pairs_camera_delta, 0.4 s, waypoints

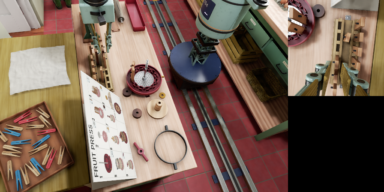R -190 -228 853, -9 49 87, -98 13 -17, 25. Camera 816, 11 -49 -87

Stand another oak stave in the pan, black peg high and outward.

position x=-7 y=+21 z=+41 rotation rx=+0.2 ry=-2.5 rz=-1.9
